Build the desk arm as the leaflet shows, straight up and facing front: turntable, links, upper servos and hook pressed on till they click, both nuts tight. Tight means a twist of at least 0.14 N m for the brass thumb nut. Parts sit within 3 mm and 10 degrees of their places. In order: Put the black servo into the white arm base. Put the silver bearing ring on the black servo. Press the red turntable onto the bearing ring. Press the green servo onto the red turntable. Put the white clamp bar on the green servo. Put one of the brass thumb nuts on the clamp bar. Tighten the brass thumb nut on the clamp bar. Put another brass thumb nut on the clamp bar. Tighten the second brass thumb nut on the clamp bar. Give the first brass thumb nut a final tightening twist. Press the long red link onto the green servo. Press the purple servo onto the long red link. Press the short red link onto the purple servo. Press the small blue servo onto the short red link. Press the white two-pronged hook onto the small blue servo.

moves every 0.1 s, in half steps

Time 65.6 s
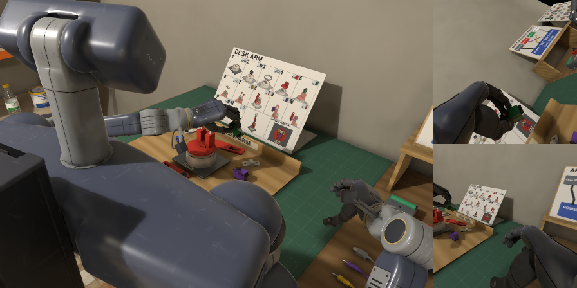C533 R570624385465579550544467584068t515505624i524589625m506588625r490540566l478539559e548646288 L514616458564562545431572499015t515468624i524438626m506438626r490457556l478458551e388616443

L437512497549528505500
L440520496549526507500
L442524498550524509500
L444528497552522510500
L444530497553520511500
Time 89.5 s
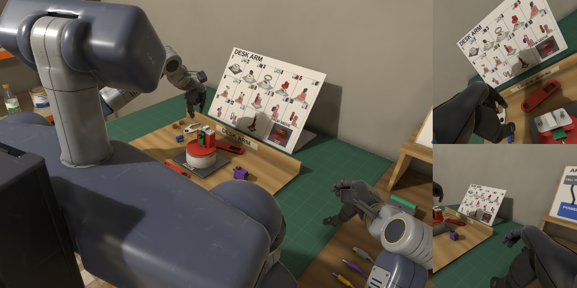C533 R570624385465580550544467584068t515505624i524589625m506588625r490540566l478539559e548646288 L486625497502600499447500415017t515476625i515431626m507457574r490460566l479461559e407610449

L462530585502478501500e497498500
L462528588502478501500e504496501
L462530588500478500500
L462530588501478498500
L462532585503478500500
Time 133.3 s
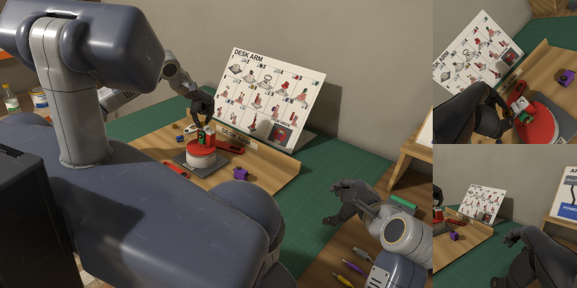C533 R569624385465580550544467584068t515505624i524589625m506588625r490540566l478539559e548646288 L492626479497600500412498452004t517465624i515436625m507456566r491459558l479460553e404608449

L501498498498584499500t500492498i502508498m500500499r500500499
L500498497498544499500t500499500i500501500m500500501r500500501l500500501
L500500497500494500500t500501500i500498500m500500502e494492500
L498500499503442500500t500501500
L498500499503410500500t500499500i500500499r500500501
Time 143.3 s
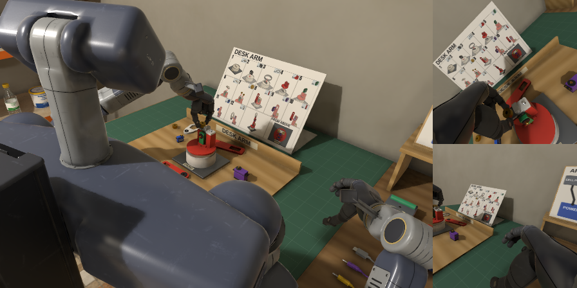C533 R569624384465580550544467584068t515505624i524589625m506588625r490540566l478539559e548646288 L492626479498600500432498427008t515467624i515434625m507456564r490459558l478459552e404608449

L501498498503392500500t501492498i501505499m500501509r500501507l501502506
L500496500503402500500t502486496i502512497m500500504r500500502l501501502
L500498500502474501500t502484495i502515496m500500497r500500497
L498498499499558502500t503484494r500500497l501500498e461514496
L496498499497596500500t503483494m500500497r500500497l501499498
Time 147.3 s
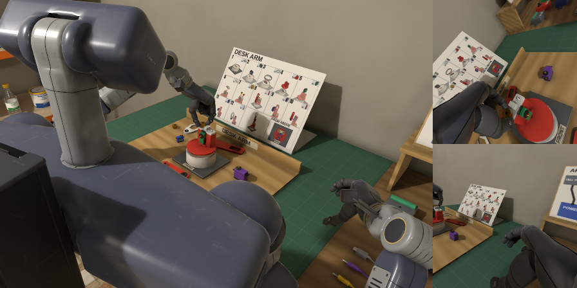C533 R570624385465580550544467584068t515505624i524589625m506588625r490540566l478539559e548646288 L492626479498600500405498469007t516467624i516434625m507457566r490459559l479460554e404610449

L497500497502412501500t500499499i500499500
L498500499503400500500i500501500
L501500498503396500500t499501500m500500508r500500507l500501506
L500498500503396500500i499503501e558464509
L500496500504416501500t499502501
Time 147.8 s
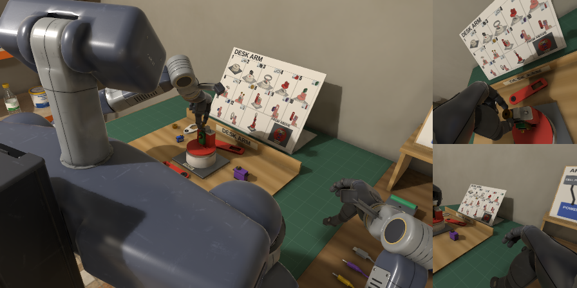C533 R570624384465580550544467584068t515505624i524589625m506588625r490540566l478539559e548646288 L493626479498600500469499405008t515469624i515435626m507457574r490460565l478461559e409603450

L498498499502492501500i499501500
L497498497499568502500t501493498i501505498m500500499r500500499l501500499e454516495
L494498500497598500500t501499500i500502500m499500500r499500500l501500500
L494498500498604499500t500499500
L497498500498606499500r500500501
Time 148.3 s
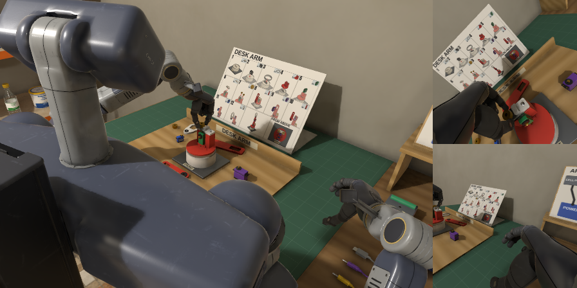C533 R569624385465580550544467584068t515505624i524589625m506588625r490540566l478539559e548646288 L492626479497600500417498445008t516469625i515436626m506457574r490459566l479461559e403607449

L499498502498598499500t499503500i500498500
L499498502498562499500t499504499i500497499e510506501
L498500499500516500500
L498500496500462500500
L497498497501420498500t500499500i500499500e484484500
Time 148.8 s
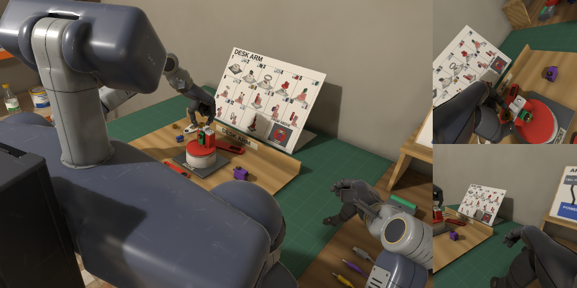C533 R570624385465580550544467584068t515505624i524589625m506588625r490540566l478539559e548646288 L492626479497600500409497458013t515473624i515434625m506457575r490459566l479461560e403609449

L497498497503402500500t501494499i501505499m500500499r500500499l500500499
L498498499503396500500t500498500i499501500r500501500l500501500
L501500498503396500500t500497501i500503501
L501498498503402500500t500498500i500502500e564468507
L500498500503466500500t501490497i502510497m500500498r500500498l500499498
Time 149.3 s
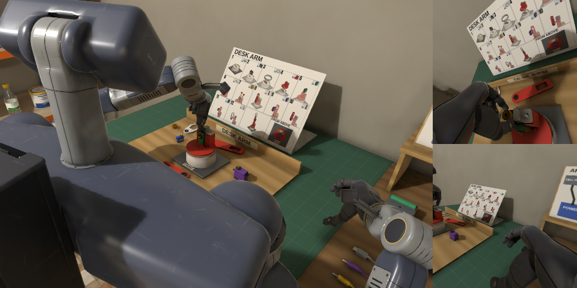C533 R570624385465580550544467584068t515505624i524589625m506588625r490540566l478539559e548646288 L493626479498600500475500403008t515470624i516437625m506457573r490460566l479462560e412601451

L498498499500550500500t502485495i502514495m500500497r500500497l501500497
L493500499496594502500t501487496i501511496m500500497r500500497l501499497e446526493
L494498500497604500500t501486496i502512496m500500497r500500497l501499497
L498498499498604499500t500485496i502513496m500500497r500500497
L500498500498602499500t500485495m500500497r500500497l500500498
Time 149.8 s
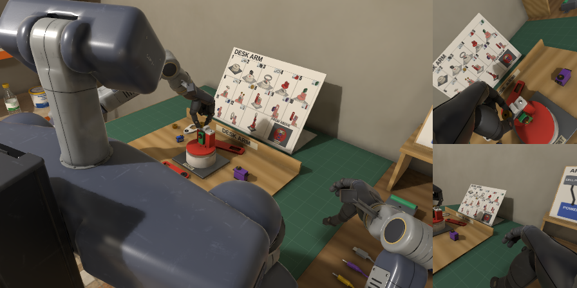C533 R569624384465580550544467584068t515505624i524589625m506588625r490540566l478539559e548646288 L492626479497600501410498457005t516467624i516439625m506456569r490460561l479460555e403607449

L500498500498574499500i502514495m500500497r500500497l500500498e510506501
L498498499498534499500t500486496i502513496m500500497l500500498
Lt498489497i501510497m500500497r500499497l500499498
Li501511496m500500497l500499498
Li502511497
Lt499495499i501505499m500499500r500500501l501500500
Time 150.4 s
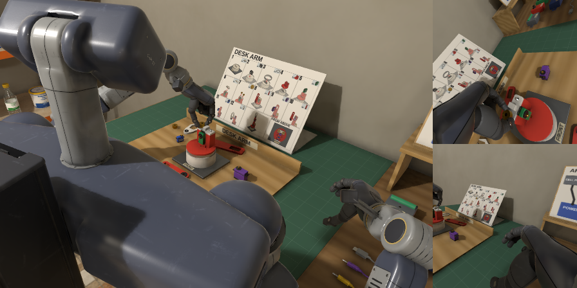C533 R570624384465580550544467584068t515505624i524589625m506588625r490540566l478539559e548646288 L492626479498600501402498479006t517468624i516438625m506456564r491460557l479459551e404608449

Lt501500500i500499500m500500502l500501501
L498500499500474500500t500501500i500498500
L498500499500432500500t500502500i500498500
L498498499503406500500t500500499i500499500e504496501
L500498497503396500500
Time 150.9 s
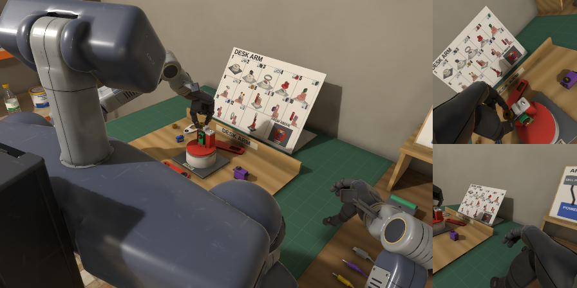C533 R569624384465580550544467584068t515505624i524589625m506588625r490540566l478539559e548646288 L492626479497600500427498432009t517470624i516435625m506456565r491460558l478460553e403607449

L501498498503392500500t498497500i500502500m500500509r499500508l501501507
L500498500503394500500t499491498i501508498m500500507r499500506l501501505
L500498497503444500500t500485496i502514496m500499501r500499501l500499501
L498500499502528501500t501483495i502515495m500500497r500500497l501500497
L496500499499584502500t502484495m500500497r500500497l501499498
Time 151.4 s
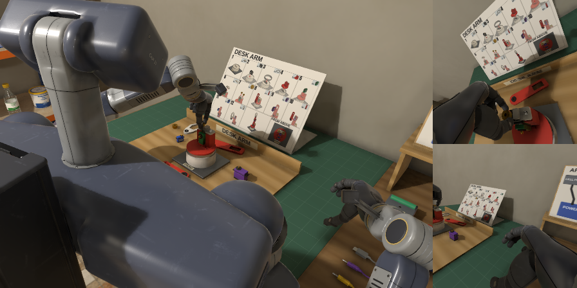C533 R570624384465579550544467584068t515505624i524589625m506588625r490540566l478539559e548646288 L493626479497600500454499411005t515467624i516438625m506456569r490460561l479461555e410604450

L494498498497602500500i502514495m500500497r500500497l500499498
L497500500497606500500t501486496m500500497l500500498e470524493
L500500500497606500500t501487496i502513496m500500497r500499497l500500498
L498498499497586497500t500492498i501507498m500500499r500500499l500500499
L498498499498546496500t500499500i500501500m500500502r500500501l500500501
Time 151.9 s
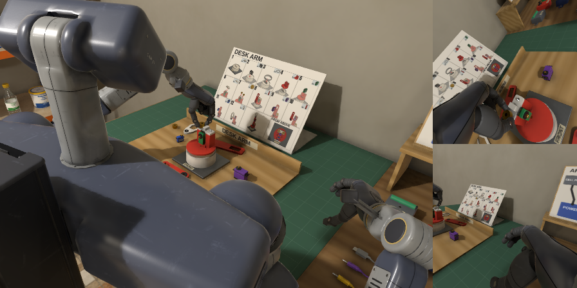C533 R570624385465580550544467584068t515505624i524589625m506588625r490540566l478539559e548646288 L492626479498600500403498478006t518468624i516438625m506456566r490459558l479460553e405610449

L498500499501494498500t499501500i500499500m500500502
L498500499502442501500t498501500i500498500e489488501
L498500499500410500500t499499500i500500499
L498498499501398498500i500500499
L500498497503396500500t499496499i500502500m500500506r500500506l500501505
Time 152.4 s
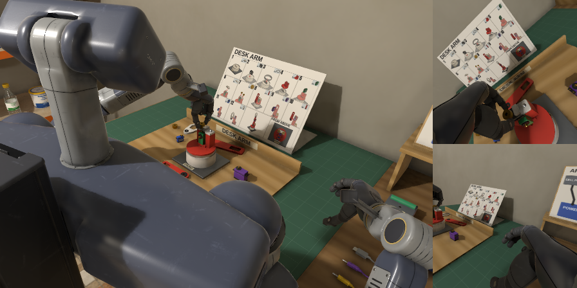C533 R569624384465580550544467584068t515505624i524589625m506588625r490540566l478539559e548646288 L492626479498600500438498422008t516469625i516436624m506456568r490459560l479460554e404607449

L501498498503396500500t500490497i501508499m500500504r500500504l500500504e558462509
L501498498503422500500t501484495i502514496m500500499r500499500l500499500
L498498499502502501500t502484495i502515495m500500497r500500497l501499497
L496498499499574502500m500500497r500500497
L494500500497600500500m500500497r500500497l501499498e444528492
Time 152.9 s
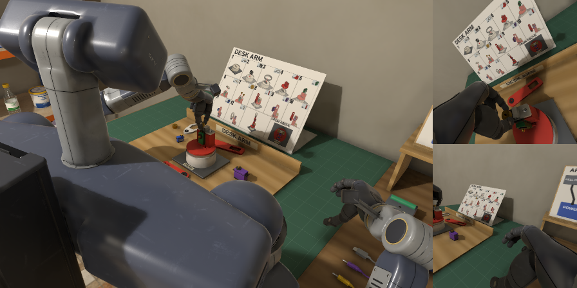C533 R570624384465579550544467584068t515505624i524589625m506588625r490540566l478539559e548646288 L492626479497600500443498418004t516466624i516438624m507456568r490459561l479460555e408605450

L496498499497604497500i501512496m500500497l500500498
L498498499496606499500t500487496m500500497r500499497l500500498
L500498500498596499500t500491497i501508497l500500499
L500498500500558497500t500497499i501502499m500500501r500500501l500500501
L498498499500510497500t499501500i500499500m500500502
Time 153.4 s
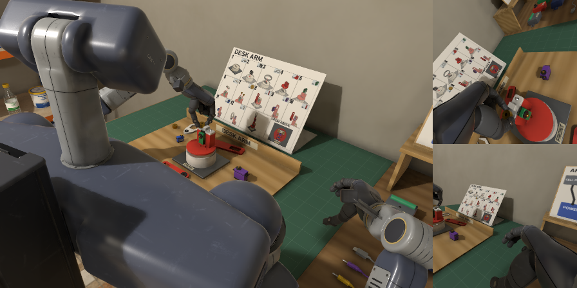C533 R570624385465580550544467584068t515505624i524589625m506588625r490540566l478539559e548646288 L492626479498600500402498478006t518467624i515437624m507456566r491459559l479460553e405610449

L498498499500458500500t498502500i500498500e486494498
L498500499502418501500t498500500i501500500
L500500497503400500500
L500498497504396498500t498500500i499500501m499500507r500501506l500501506e528468508
L500498500503396500500t499498499i499499500
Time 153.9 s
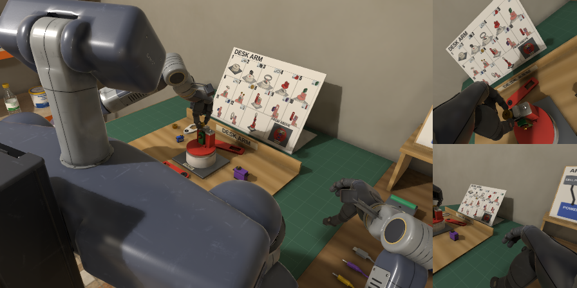C533 R569624384465580550544467584068t515505624i524589625m506588625r490540566l478539559e548646288 L492626479498600500449499414009t515470624i516435625m506457571r491460563l479461557e406605450

L500498500503406500500t500491498i500505499m500500504r499500503l500501503e564468507
L498498499501476498500t501484495i502512496m500500497r499500498l501500497
L498498499500556500500t502484495i502514496m500500497l501500497
L494500500497594500500t502485495i502515495m500500497r500500497l501499497e441524492
L494498500497604500500m500500497r500500497l501499498
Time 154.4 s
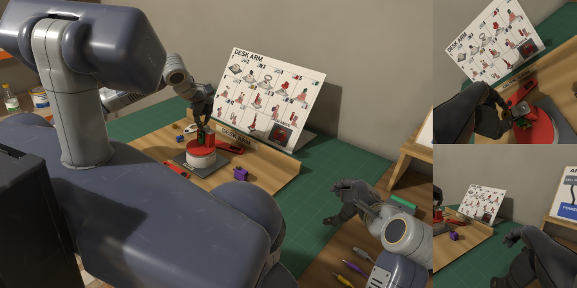C533 R569624384465580550544467584068t515505624i524589625m506588625r490540566l478539559e549646288 L492626479497600500432498427004t516466623i516438624m506457569r490460562l479460556e405605450

L497498500497606500500i502513496m500500497l500500498
L500498500497604500500m500500497r500499497l500500498
L500498500498570499500m500500497l500500498
L500498497500528497500
Lt497487496i502511497m500499497r500499498l500499498
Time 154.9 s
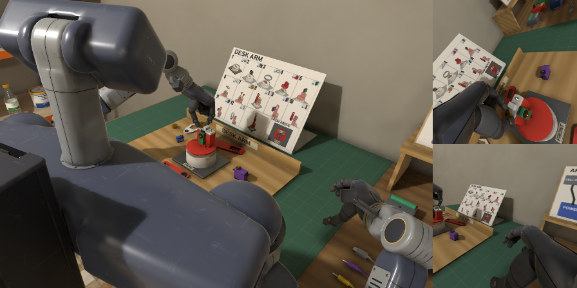C533 R570624385465580550544467584068t515505624i524589625m506588625r490540566l478539559e548646288 L492626479498600501402498479004t519466624i515438625m506456565r490459558l478460553e404609449

Lt496485495i502513496
Lt497488496i502511496
Lt499495499i501505499m500500501
Lt500501500i500499500r500501501l500501501
Lt500502500i500498500m500501501
Lt500502500i500498500r500500501
hold
L498498499
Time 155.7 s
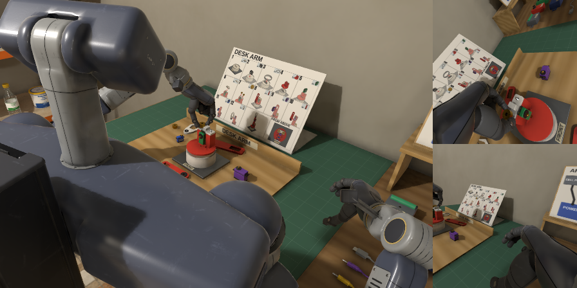C533 R570624385465580550544467584068t515505624i524589625m506588625r490540566l478539559e548646288 L492626479498600501402498479008t519469624i515436625m506456564r490459558l478460553e405609449

L498494499
L498488499t499499499i500499500
L500478497
L498470499i500501500e505476504
L498464499t499502500m500500503r500500502l501500502
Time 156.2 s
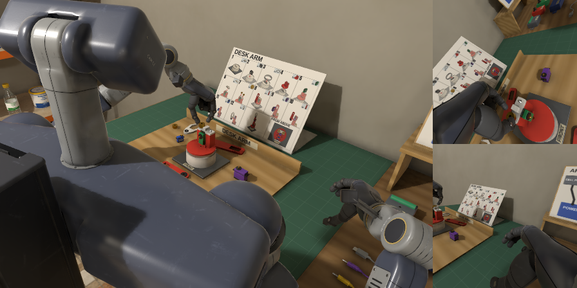C533 R570624385465580550544467584068t515505624i524589625m506588625r490540566l478539559e548646288 L493622479498600501402498480008t519468623i515435625m506457564r490459558l478460553e405606450

L498460499t498504501i500500501m500500506r500500503
L498470499t498504501i500499501r500500504l501501505
Lt498503501i500499500r500500504
Lm500500502l500500504
Lt499501500m500500502r500500502l500500502
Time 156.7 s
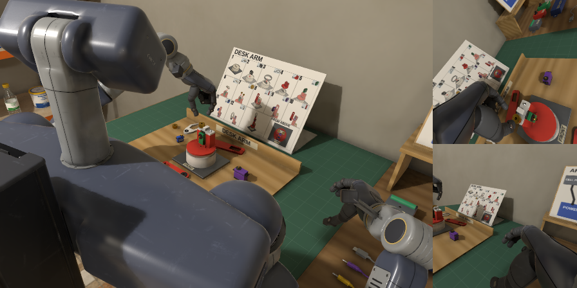C533 R570624385465580550544467584068t515505624i524589625m506588625r490540566l478539559e548646288 L493616479498600501402498480013t516473624i515434625m507457570r490459563l479461558e406603450

Lt499500500m500500502r500500502
Lm500500502
L493502505500496500500t499503500i499497500m500500502r500501501
L483510523500484500500i500497500m500500502r500501501
L471520544501468498500i500498500
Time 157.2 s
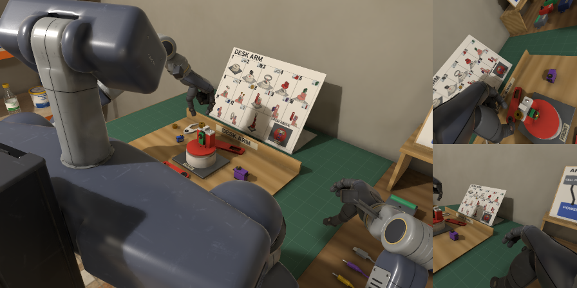C533 R570624384465580550544467584068t515505624i524589625m506588625r490540566l478539559e548646288 L491618483498600500404498471017t515475624i515431625m507457574r490460566l479461559e405603450

L457530566501454498500
L448536579501446498500e468506494
L447538584501442498500
L447536584501440498500
L447536584501440498500
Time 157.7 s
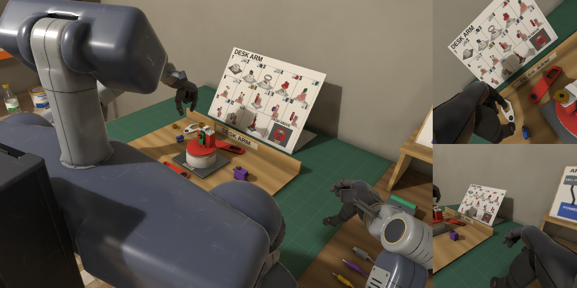C533 R569624385465580550544467584068t515505624i524589625m506588625r490540566l478539559e548646288 L477628505499600500433499426017t515476624i515431625m507457574r490460566l479461559e398606449

L447538584501440498500
L449540582501442498500
L452542575503446500500e513498503
L462544560502458501500
L475542539502474501500
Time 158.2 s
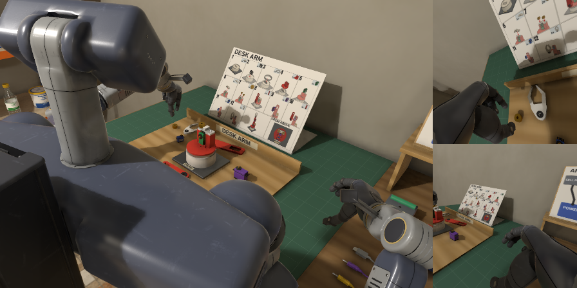C533 R569624385465580550544467584068t515505624i524589625m506588625r490540566l478539559e548646288 L465640526500600499474499403017t515476624i515431625m507457574r490460566l479461559e401607449

L489540517503488500500
L497530503
L498514499500500500500
hold
hold
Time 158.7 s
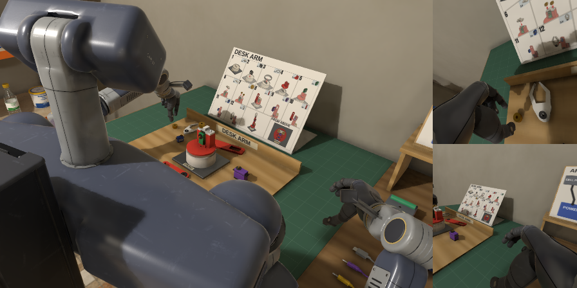C533 R569624385465580550544467584068t515505624i524589625m506588625r490540566l478539559e548646288 L464645527500600500477500403017t515476624i515431625m507457574r490460566l479461559e401610448

L503508497500502500500
L504520495
L503528497500502500500
L500528500
L498528499
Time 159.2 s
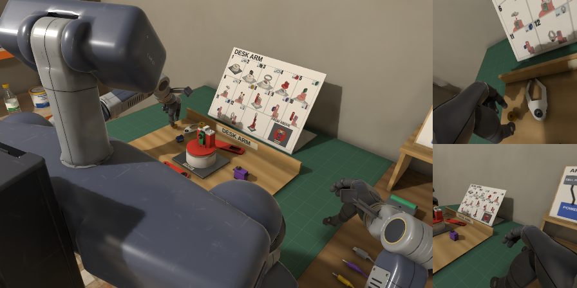C533 R570624385465580550544467584068t515505624i524589625m506588625r490540566l478539559e548646288 L464652527500600500476500403017t515476624i515431625m507457574r490460566l479461559e401613448

L500524497
L498516499
L498510499
hold
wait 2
Lt500494500i500504500
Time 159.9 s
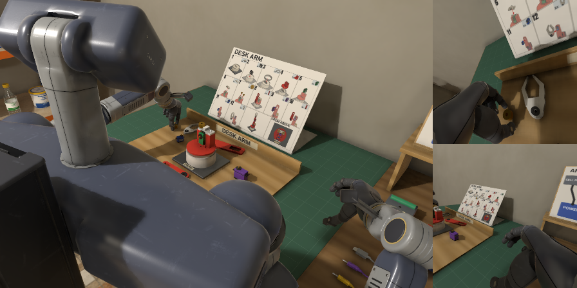C533 R570624385465580550544467584068t515505624i524589625m506588625r490540566l478539559e548646288 L464655527500600500476500403017t515476624i515431625m507457574r490460566l479461559e402616447

hold
Lt500494500i500504500
Lt500495500i500504500
Lt500496500i500504500
Lt500500499i499500500
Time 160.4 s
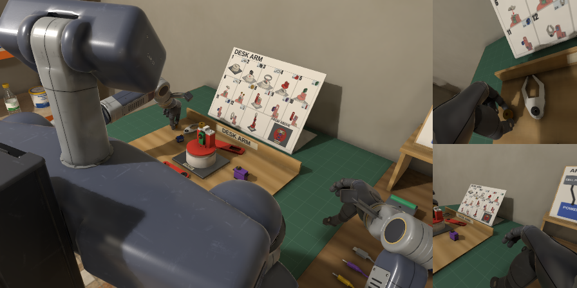C533 R570624385465580550544467584068t515505624i524589625m506588625r490540566l478539559e548646288 L464655527500600500476500403008t515469625i515436626m507457574r490460566l479461559e402616447

Lt500496499i500504499r500500499
Lt501491497i501508497m500500497r500500497l500499498
Lt501489497i502511497l501500497
Lm500500497r500500497l501499497
Lt500490497m500500497r500500497l501499498
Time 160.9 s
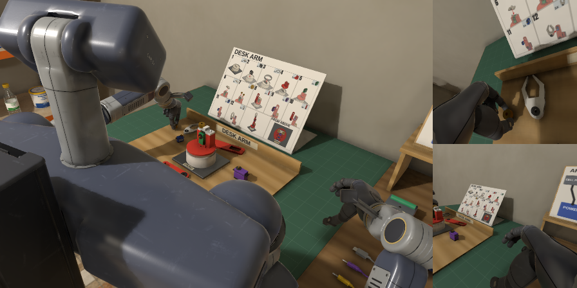C533 R570624385465580550544467584068t515505624i524589625m506588625r490540566l478539559e548646288 L464655527500600500476500403006t515468624i516437625m507457571r490460563l479461556e402616447

Lm500500497r500500497l500500498
Li501510497m500500497r500500497l500500498
Lm500500497r500500497l500500498
hold
L498496499m500500497r500499498l500499498
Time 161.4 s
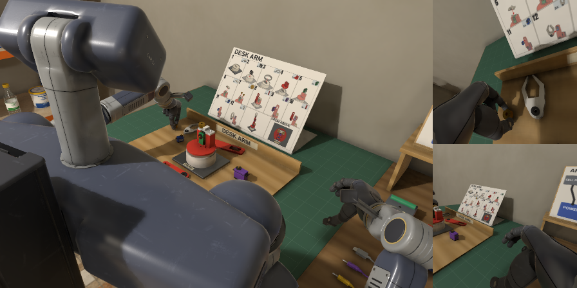C533 R570624385465580550544467584068t515505624i524589625m506588625r490540566l478539559e548646288 L464655527500600500476500403006t515467624i515437625m507457567r491460559l479460553e402616447

L498490499
L498482499
L500478497m500499498r499499499l500499499e497482503
L503458490
L510426479
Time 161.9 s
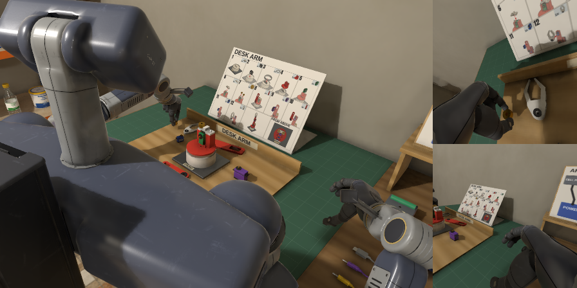C533 R569624385465580550544467584068t515505624i524589625m506588625r490540566l478539559e548646288 L465649526500600500476500403006t515467624i515437625m507456563r490459557l478458551e401612448

L522414461500498500500m500499499r500499499
L537426437500496500500
L549442421500496500500e509474505
L553452416499496502500e520474507
L554454415499496502500e526474506
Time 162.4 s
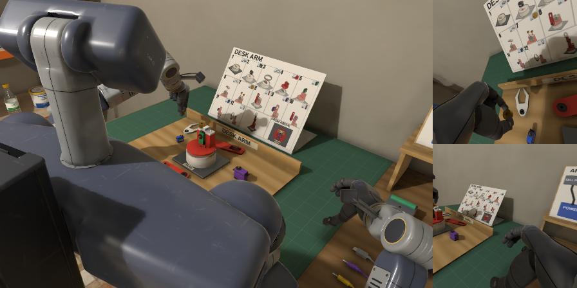C533 R569624384465580550544467584068t515505624i524589625m506588625r490540566l478539559e548646288 L476631509499600500479500402006t515467624i515437625m507455562r490458556l478458551e403604450

L555454413499496502500e536474507
L554456412497496500500e542470507
L552454413
L554456415499496502500
L554458415499496502500
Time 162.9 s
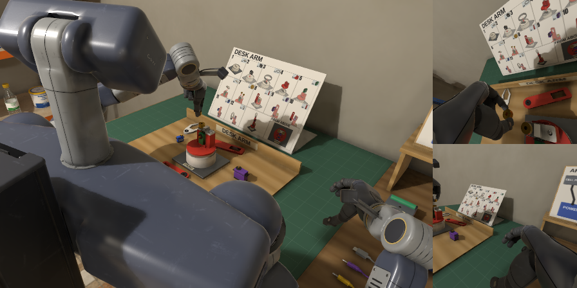C533 R570624385465580550544467584068t515505624i524589625m506588625r490540566l478539559e548646288 L491618485499600500483500401006t515467624i515437625m507455562r490458556l478458551e414596451

L548474422500496500500
L536502439e537492497
L521524463
L506530484
L498524496
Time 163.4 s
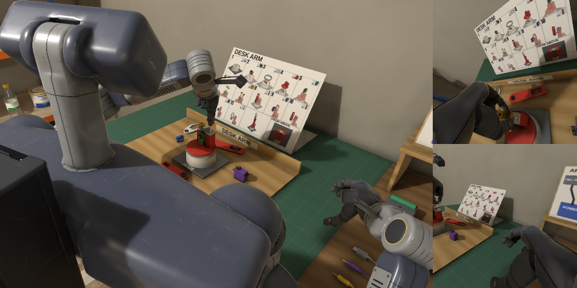C533 R570624384465580550544467584068t515505624i524589625m506588625r490540566l478539559e549646288 L500619472499600500485500401006t515467624i515437625m507455562r490458556l478458551e422596451

hold
hold
hold
L497502500
L497506500502500501500
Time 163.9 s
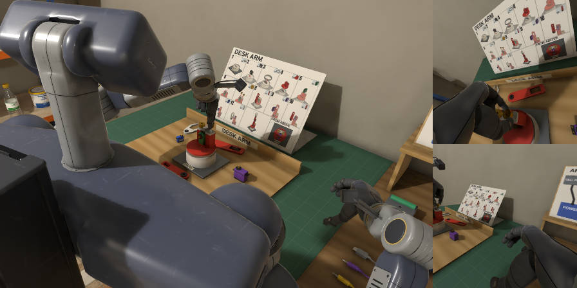C533 R570624384465580550544467584068t515505624i524589625m506588625r490540566l478539559e549646288 L500622472499600500485500401006t515467624i515437625m507455562r490458556l478458551e422597451

L497510500503498503500
L498510499505498504500
L498508499
L498508499
L497506500
